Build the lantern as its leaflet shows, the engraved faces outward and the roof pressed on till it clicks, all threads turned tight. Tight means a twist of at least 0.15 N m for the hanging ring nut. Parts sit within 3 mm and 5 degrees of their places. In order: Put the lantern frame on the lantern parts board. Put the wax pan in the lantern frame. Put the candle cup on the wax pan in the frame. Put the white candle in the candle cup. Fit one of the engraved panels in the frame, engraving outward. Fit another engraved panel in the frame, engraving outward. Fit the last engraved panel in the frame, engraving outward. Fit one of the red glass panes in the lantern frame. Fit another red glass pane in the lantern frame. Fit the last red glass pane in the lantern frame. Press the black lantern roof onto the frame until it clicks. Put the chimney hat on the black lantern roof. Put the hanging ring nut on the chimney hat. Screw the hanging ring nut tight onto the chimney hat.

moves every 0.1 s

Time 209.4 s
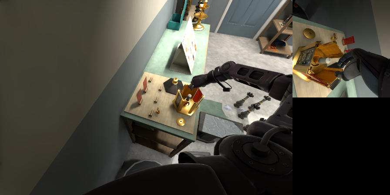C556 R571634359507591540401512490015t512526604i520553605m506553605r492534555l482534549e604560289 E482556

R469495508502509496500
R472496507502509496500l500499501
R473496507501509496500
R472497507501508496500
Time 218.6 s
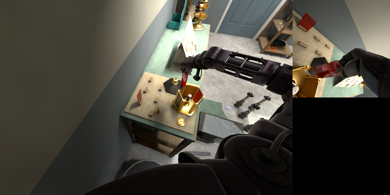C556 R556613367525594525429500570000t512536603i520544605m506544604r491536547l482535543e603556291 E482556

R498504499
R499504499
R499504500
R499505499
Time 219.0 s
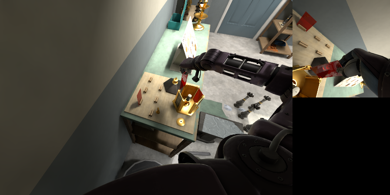C556 R556615368525594525429500570000t513536603i520544605m506544604r491536547l482535543e603557291 E482556

R499505499
R500505498
R500504498
R500504498
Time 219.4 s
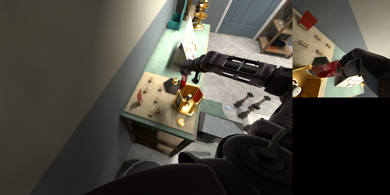C556 R556617367525594525429500570000t513536603i520544605m506544604r491536547l482535543e603558291 E482556

R499503499
hold
R499500499
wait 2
R501507497
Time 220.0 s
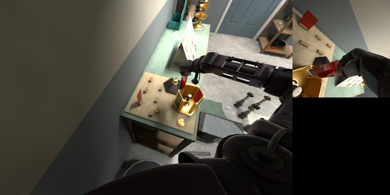C556 R556618367525594525429500570000t513536603i520544605m506544604r491536547l482535543e603558291 E482556

R503514495
R504521494
R503528495
R502532497
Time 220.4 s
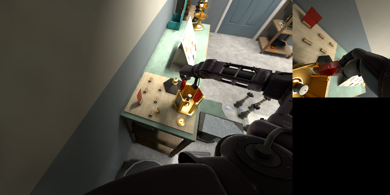C556 R558626366525594525429500570000t513535604i520544605m506544604r491536547l482535543e603560291 E482556

R500535498
R499536498
R499533499
R499526499
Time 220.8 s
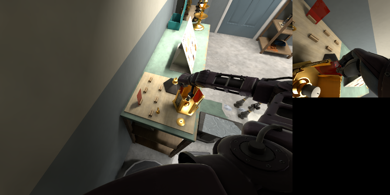C556 R558640365525594525429500570000t513535604i520544605m506544604r491536547l482535543e600566293 E482556

R499518499500500500500
R499509499
hold
R498500499
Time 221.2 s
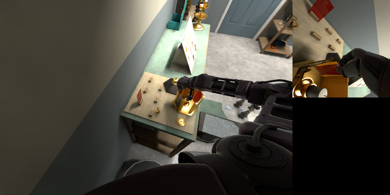C556 R558645365524594525429500570000t513535604i520544605m506544604r491536547l482535543e599568293 E482556

Rt503532480m498483489
hold
Rt501518492i497491496m499491495
Rt501500500i500500501m501500500
Rt500498500i501502500m500502500
Rt500497500i501504500m500504500
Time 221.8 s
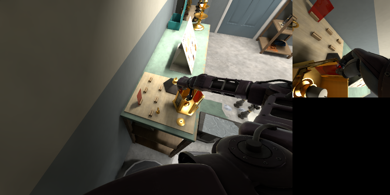C556 R558645365524594525429500570001t513532604i520546605m506545604r491536547l482535543e599568293 E482556

Rt500494500i501509500m500508500r500500501l500500501
Rt500493500i500508500r500499504l500499503
Rt500495500i499504500m500504501r500499503
Ri499501500r500499505l501499504
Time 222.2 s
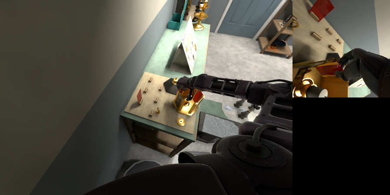C556 R558645365524594525429500570014t513526604i520553605m506552605r491535551l482534546e599568293 E482556

R499496499m499501501l500500503
R499489499r500499504
R495481501499498501500r500500502l500500501
R487477503497494503500
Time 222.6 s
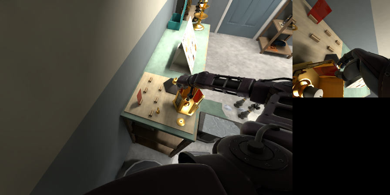C556 R557640365523594524428500569015t513525604i520553605m505553605r491534555l481534549e600567293 E482556

R479480503495492505500r500500501l501500501
R475488501493493507500
R474493499491494508500l500500501
R475496499490494508500l500499501e490497513
